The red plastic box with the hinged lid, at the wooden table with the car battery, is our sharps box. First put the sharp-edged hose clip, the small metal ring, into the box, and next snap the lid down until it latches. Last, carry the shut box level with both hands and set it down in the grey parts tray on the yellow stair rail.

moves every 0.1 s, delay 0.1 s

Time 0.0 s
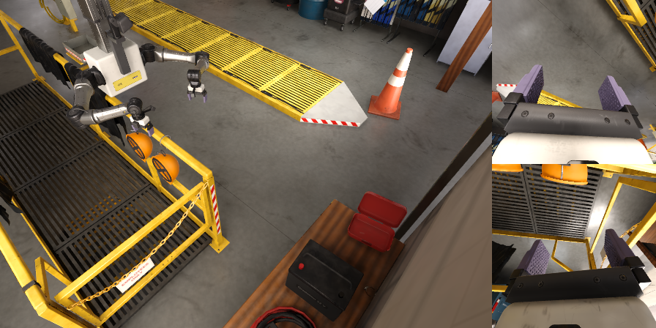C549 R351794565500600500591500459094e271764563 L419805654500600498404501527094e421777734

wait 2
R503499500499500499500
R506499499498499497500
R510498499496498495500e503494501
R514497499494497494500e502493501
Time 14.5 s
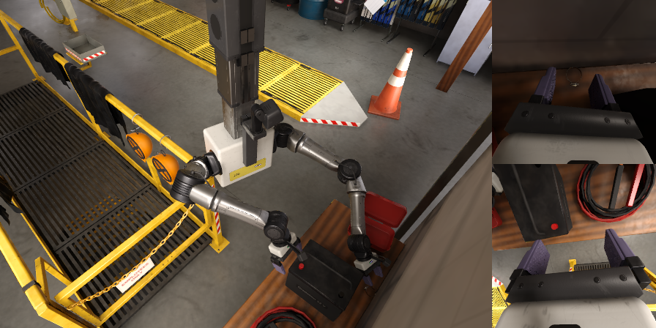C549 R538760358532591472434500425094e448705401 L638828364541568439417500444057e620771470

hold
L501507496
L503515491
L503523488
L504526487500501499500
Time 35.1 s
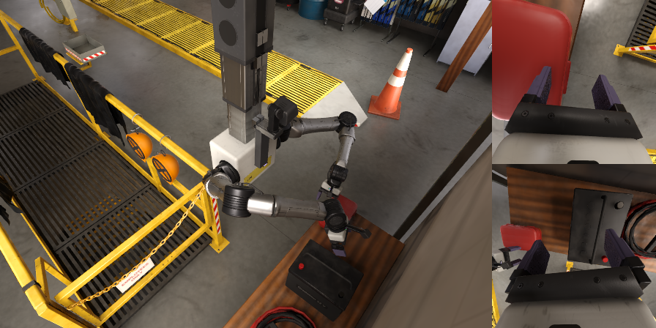C549 R591761376539591485461501408094e492705387 L602828466474591467419499559069e636774559

R506510526506501501500e507514490 L505484501504486506500
R507511532507502501500 L508487501505485507500
R508513536509502501500 L510491501505484507500
R508514538509502501500 L511495502504484507500
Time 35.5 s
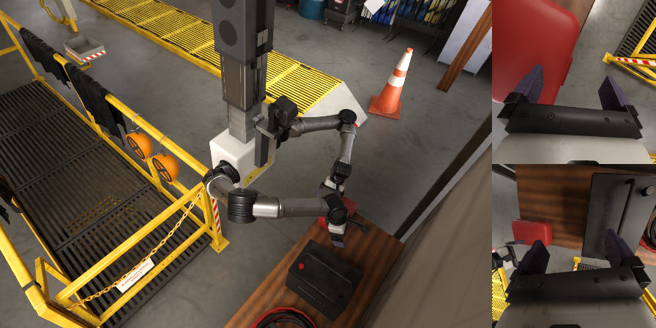C549 R594765389537593493459510409094e495710384 L605822466472590467410487541093e636771560

R508515537509502502500 L511498502504484507500
R508517537509501502500 L512500501505484507500
R508519535509501501500 L513501501505484507500
R508521533509502501500 L513501502504484507500
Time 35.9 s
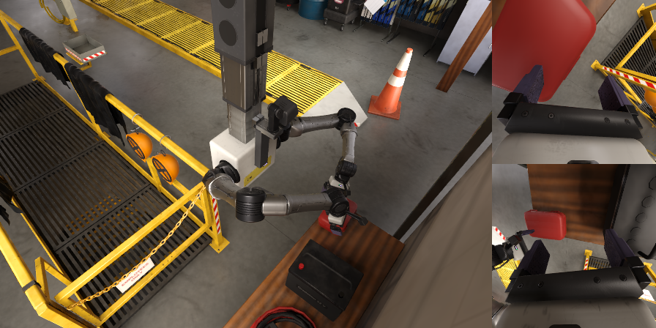C549 R597773405535594505456521412094e502711386 L610821467471590467405475516093e635771562

R508524532509502502500 L513501502504484507500
R507526530509502501500 L513501502505483507500
R507528528508502501500 L513501501505483507500
R507530525508501501500 L513501501504484507500
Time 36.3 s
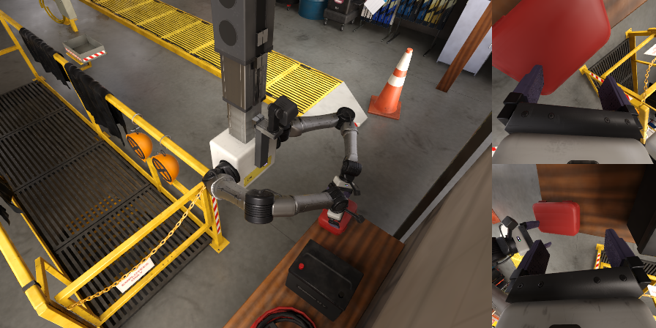C549 R601783419533593516453531418094e510716387 L616822468470589465407464490093e634771565

R507532523508501501500 L513501502504484507500e499498503
R506534520507502501500 L513501502504484506500e499497504
R505535518507502501500 L513501501504484506500e499499503
R505535516507501501500 L513502502505484507500e500498501
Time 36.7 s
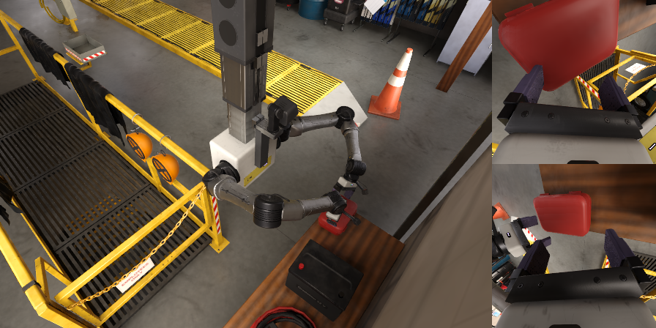C549 R604798428532591526450539423094e518724388 L621822468470588463417457465093e634770566

R506535516507501501500e516523502 L512502502505484507500e500499501
R505535516506501501500 L513501501504484507500
R506532514506501501500 L513501501504484507500
R504530512505501501500 L511501501504486506500
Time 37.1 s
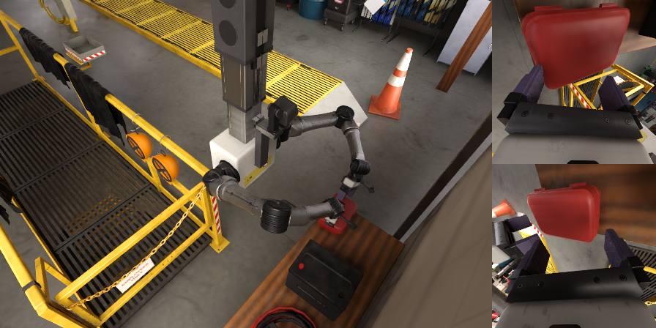C549 R606815436530588536448547429094e527737388 L628823469469587462436451441093e634770567

R503522510504501500500 L508500501503489505500
R502515507503501500500 L506501501502493503500
R502510504 L504501501501496502500
L502500500501498501500
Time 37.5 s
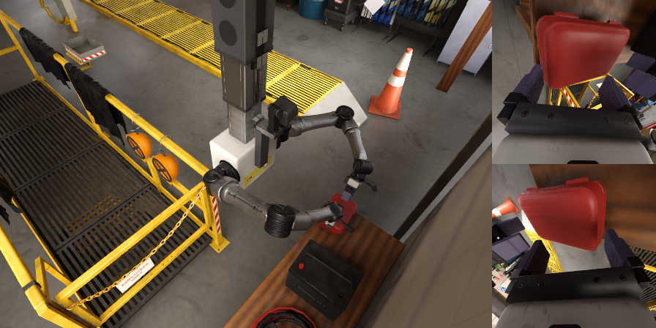C549 R607823439531587539447550431094e530743389 L631823470469587461447450432093e634771568

hold
hold
R500500500
R500502501 L499502500
R501509501501500500500 L499509500
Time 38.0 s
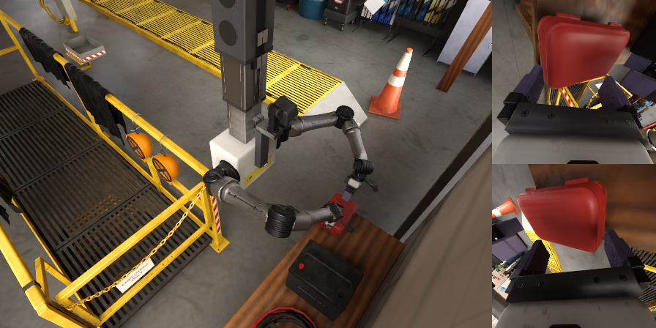C549 R607823440531587539447550431094e530743389 L631823469469587461447450431093e634770567

R501517502 L500517499499500500500
R502524503 L499524498
R503527504 L498527498
R503522504 L498522497500500499500
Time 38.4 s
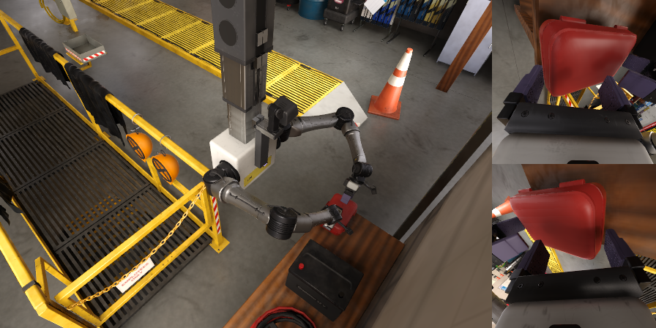C549 R608830440531586540447550432094e532748389 L630830469469586460447450432093e634773566

R502515504 L498514497
R501507502 L499506498
hold
L500500500
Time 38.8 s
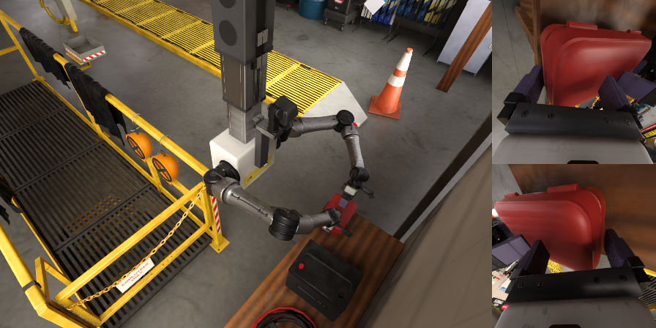C549 R609837442531586540447550432094e535752391 L630837468470587461447450432093e634776565

R500500500
R501500500 L499500500
R502500502 L498500499
R503500503 L498500497
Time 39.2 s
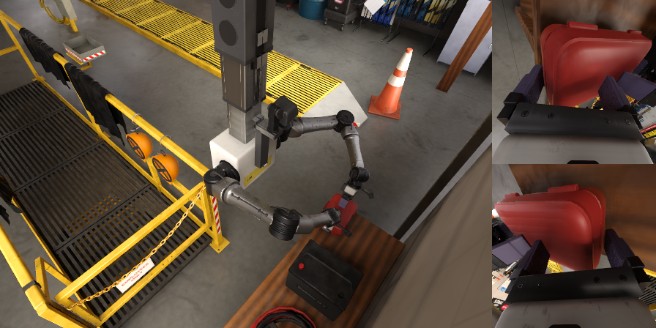C549 R609837442531586540447550432094e535752391 L629837468470587460447450432093e634776565

R503500504 L497500496
R503500504 L497500496
R503500505 L496499495
hold
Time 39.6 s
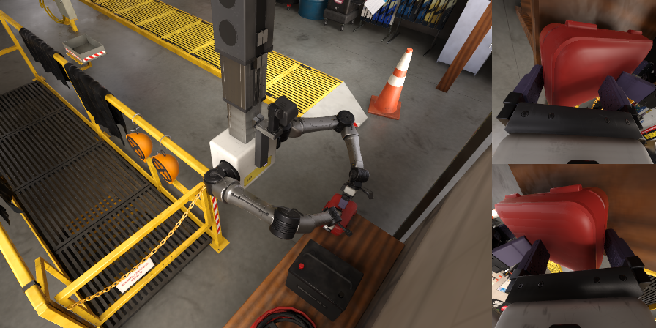C549 R610837443530587539446549431094e536752392 L629837467471587461446451431094e634776564

hold
hold
hold
R503491505 L496492496
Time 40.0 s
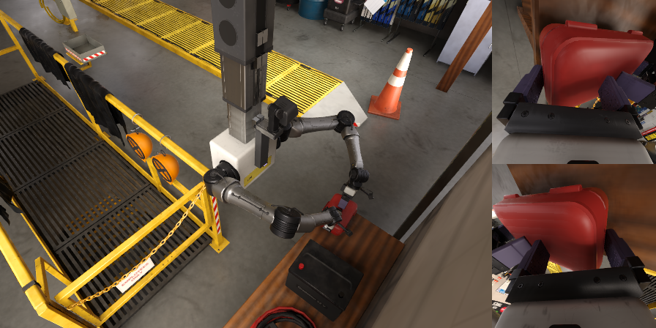C549 R610837443530588538446548431094e536752393 L629837467471588462446452431094e634776563

R503482505 L496482496
R504471505 L497471495
R504464505 L497464495498501502500
R503458506502501499500 L497460496
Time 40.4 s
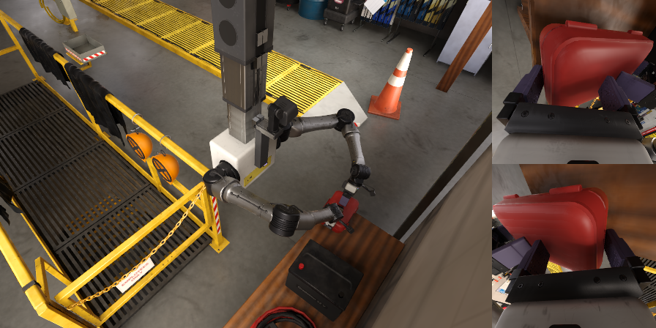C549 R610828443530588538446548431094e535747392 L629828467471588462446452431094e634773564

R505457507 L498458497
R511457509 L504458499497502501500
R516460511503501498500 L510459502
R523464515503502498500 L517463504498502502500e498487504
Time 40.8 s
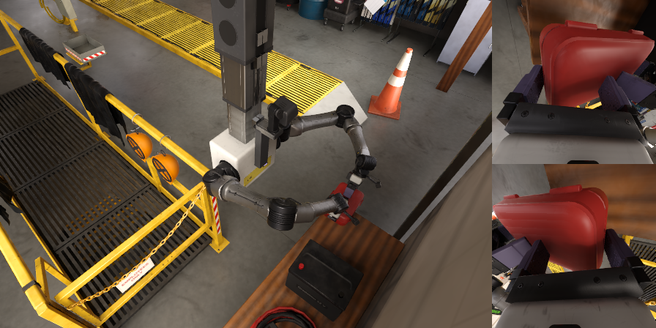C549 R613809444530588537445548432094e532736394 L632808469470588462445452432094e634767567

R527467517502503498500 L523468506498503502500
R531470519502503498500 L527471508498503502500
R533472519502502498500 L528474509498503502500
R531476518503502498500 L525476508498503501500
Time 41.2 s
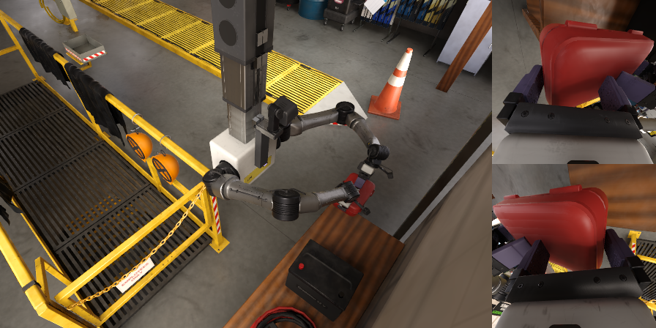C549 R623797449531588536442548434094e536733400 L643797473469588464443452434094e634763567

R527479516502502498500 L521479505498503501500
R520484513502502498500 L514484503
R514489510 L508490501
R508495508 L502495498
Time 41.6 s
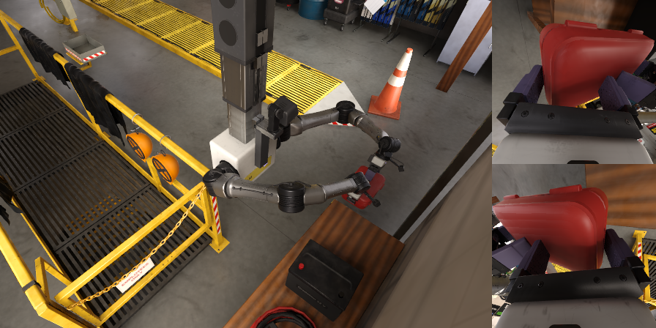C549 R632789453532588536441548435094e541734409 L653789477468588464441452435094e634761567

hold
R503499505
hold
L496500496498501502500
B498500500
B495500500
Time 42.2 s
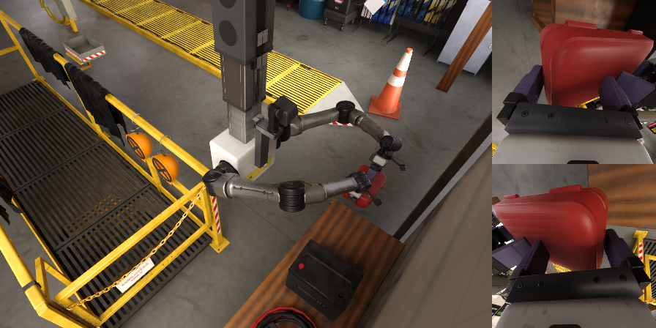C549 R633789454532588536441548435094e542734410 L654789477468588464441452435094e634761566

B492500500
B488500500
B484501500
B481501499
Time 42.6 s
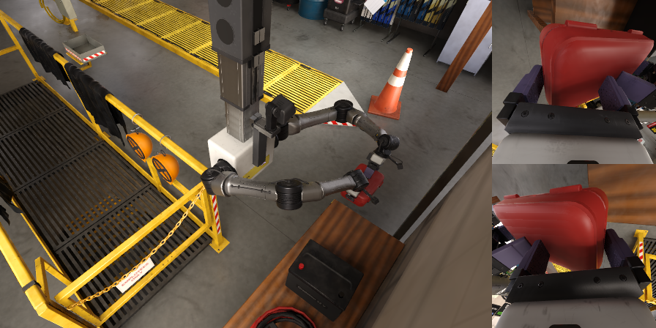C549 R629789457532588536441548435094e538734414 L650789480468588464441452435094e630761570

B478500499
B474500500
B471500500
B468500499
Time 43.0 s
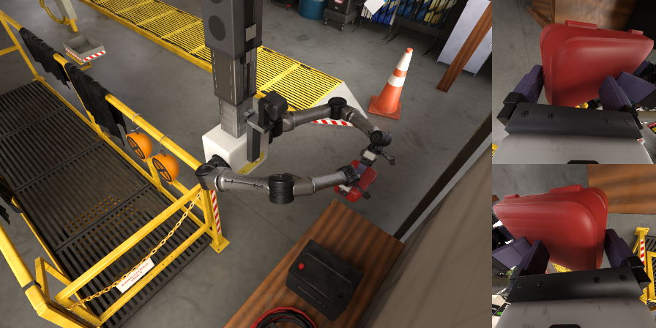C549 R622789464532588536440548436094e533734419 L643789487468588464441452435094e624761575

B465500499
B462500499
B459500499
B456500499
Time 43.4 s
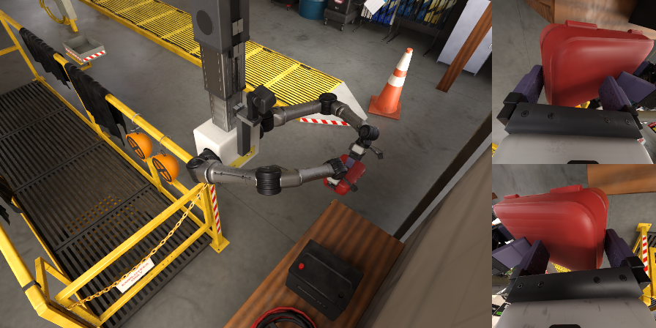C549 R610789474532588535440548436094e521734429 L631789497468588464441452436094e613761585

B453500499
B450500499
B448500499
B446500499
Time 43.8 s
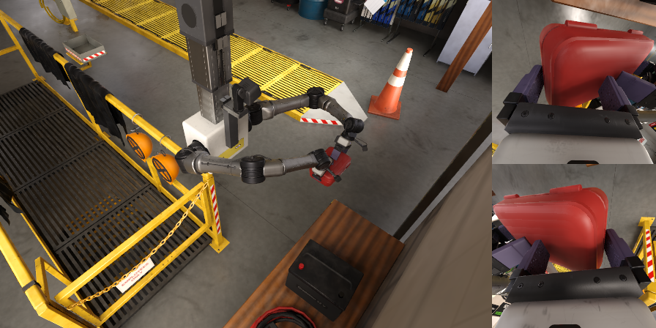C549 R592789490532588535440548436094e501734447 L613789513467588465440452436094e594761603

B443500499
B440500499
B439500499
B437499499
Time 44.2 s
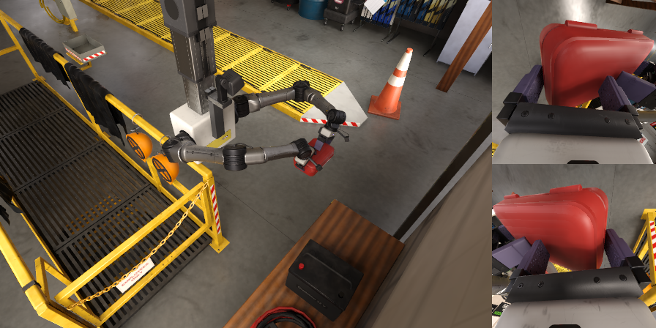C549 R576789505532588535440548436094e487734460 L597789528467588465440452436094e580761615

B435499499
B433500499
B432500499
B430499499
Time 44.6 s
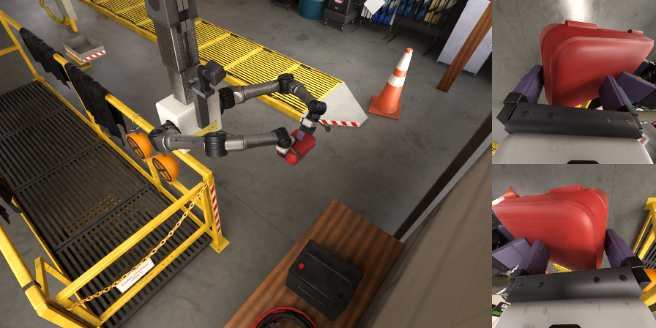C549 R554789525533588535440548436094e466734480 L575789547467588465440452436094e559761634

B429499498
B428500498
B427500499
B426499499
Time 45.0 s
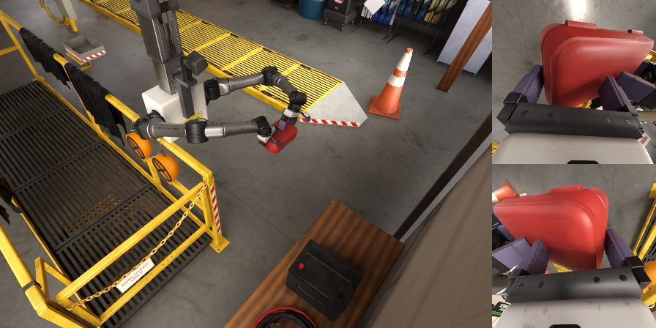C549 R531789545533588535439548437094e442734501 L552789568467588465440452436094e537761655

B425498498
B425499498
L496499496 B425499499
B425498499
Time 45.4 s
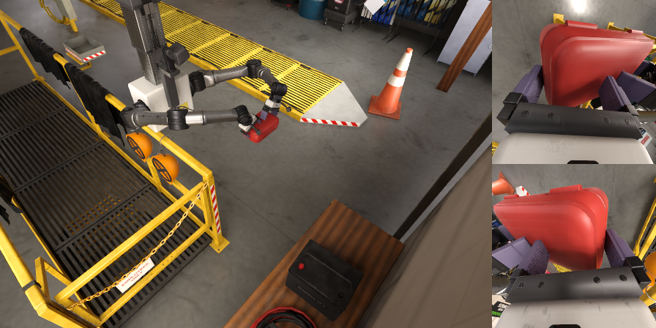C549 R506789567533588535439548437094e418734523 L528789590467588465439452437094e513761677

B424499498
B425499498
B425498499
B426498499
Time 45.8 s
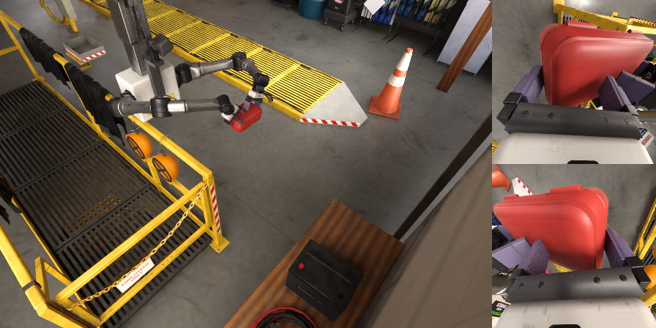C549 R482789590533588535439548437094e393734546 L503789612467588465439452437094e489761699

B427499499
B427499498
B428498498
B429498499
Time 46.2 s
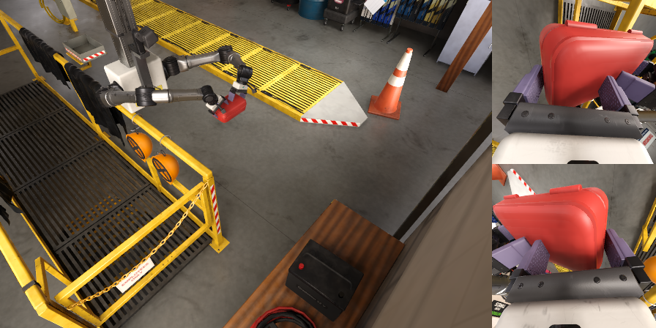C549 R458789611533588535439548437094e369734568 L480789633467588465439452437094e465761721

B430498499
B432498499
B434498499
B436498499
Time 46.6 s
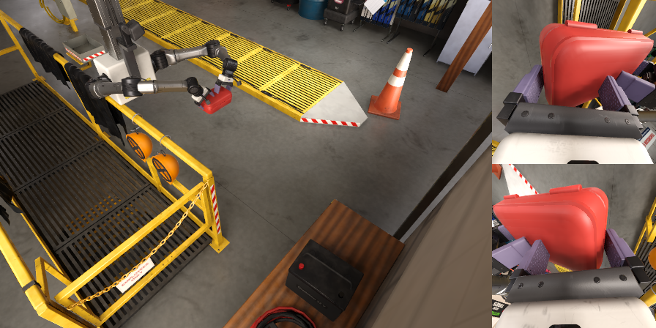C549 R432789634533588535438548438094e340734593 L454789656466588466439452437094e437761746

B437498498
B439498498
B441498499
B444498499
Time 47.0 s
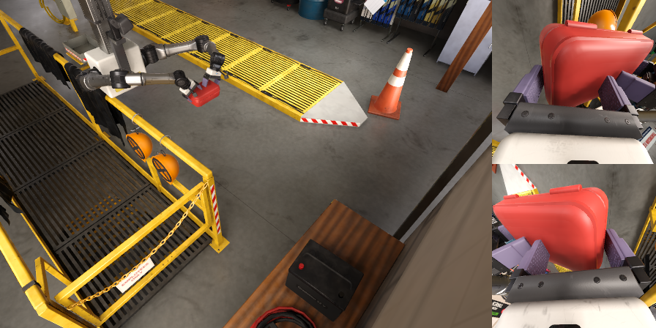C549 R414789649533588534438548438094e325734607 L436789672466588466438452438094e422761759

B446499499
B448499499
B451498499
B454498499
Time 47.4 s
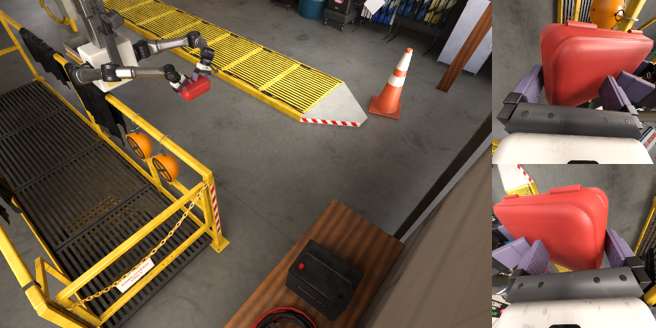C549 R397789665534588534438548438094e307734624 L419789688466588466438452438094e405761776

B457498499
B460498499
B462499500
B465499500
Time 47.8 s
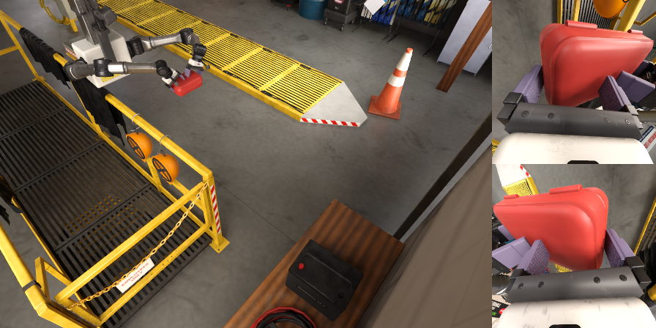C549 R383789677534588534438548438094e292734637 L405789700466588466438452438094e391761788

B469498499
B472499499
B476499500
B479499500
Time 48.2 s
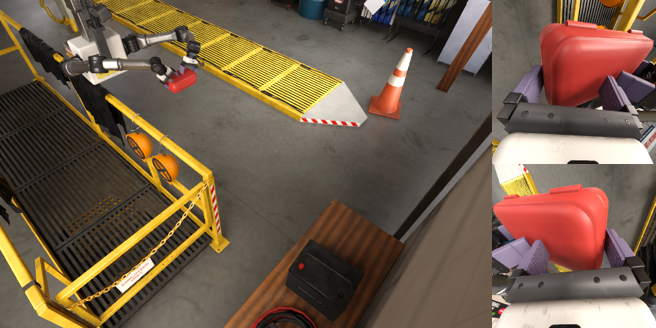C549 R373789686534588534438548438094e282734646 L395789708466588466438452438094e381761798

B482500500
B485499499
B489499499
B492500500
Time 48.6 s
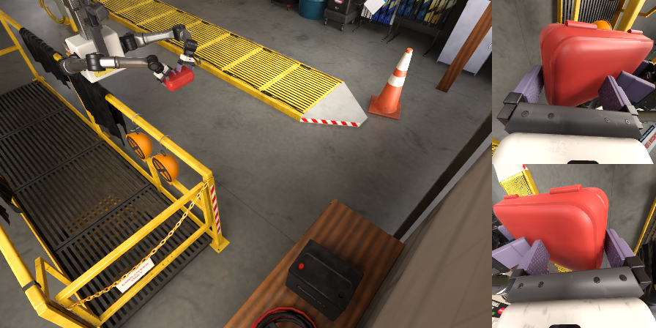C549 R368789692534588534437548438094e276734652 L390789714466588466438452438094e375761803

hold
hold
hold
hold
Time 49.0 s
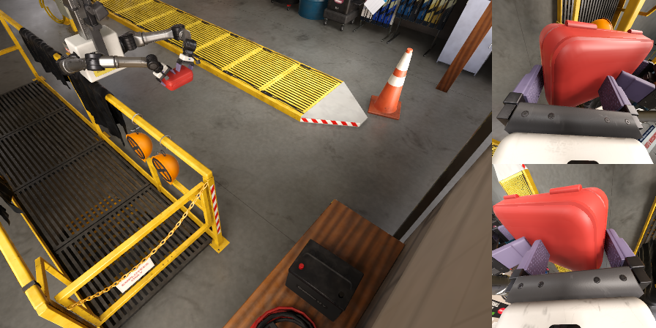C549 R367789692534588534438548438094e274734653 L389789714466588466438452438094e373761805

hold
hold
Re501510495
Re502521489
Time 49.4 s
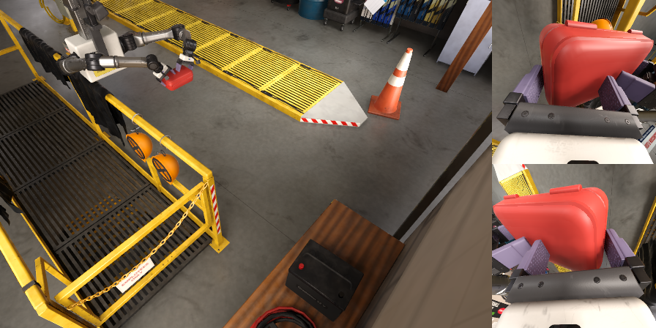C549 R367789692534588534438548438094e274734653 L389789714466588466438452438094e373761805

Re502527487
Re502530488
Re502532490
Re504534493
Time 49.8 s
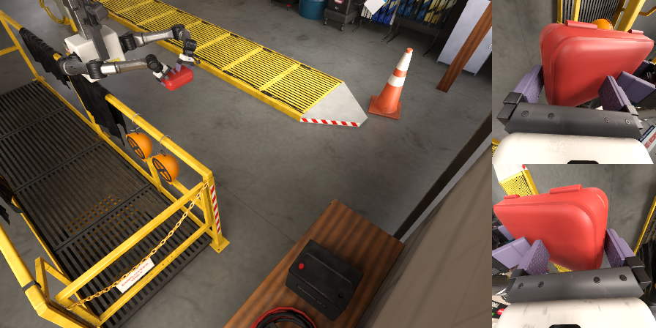C549 R367789692534588534437548438094e275747647 L389789714466588466438452438094e373761805

Re503533495
Re504534498
Re505536501
Re506536504
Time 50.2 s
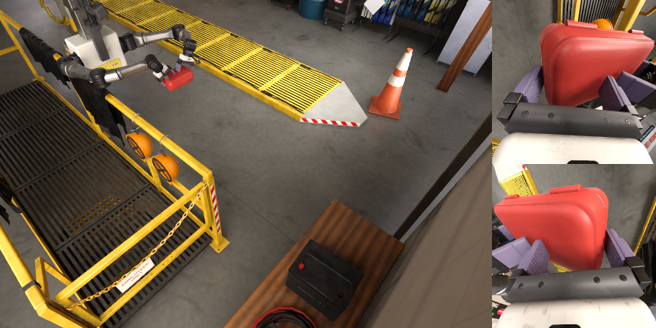C549 R367789692534588534437548438094e277760646 L389789714466588466438452438094e373761804

R503499506502501498500e504529504
R502499506502502498500e502516502 L496499496497503501500
R501500507503504498500 L496500495497505502500
R499500509503507498500 L497500494498508502500
